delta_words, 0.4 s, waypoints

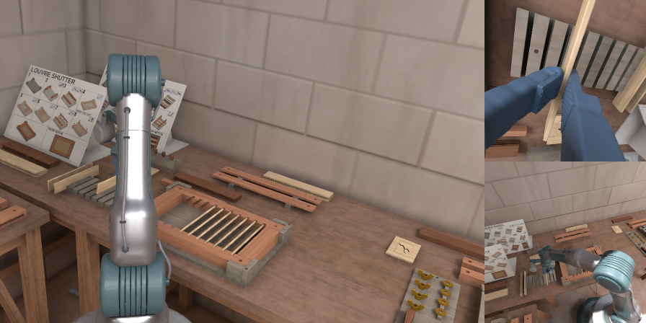R -313 668 1270, -21 97 13, -84 -24 49, 5. Base. Camera 761, 4 42 91, 99 -10 0

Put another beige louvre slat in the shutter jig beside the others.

R right 151 up 2 near 73 tipaway 7 tipleft 13 close 5 B500500500
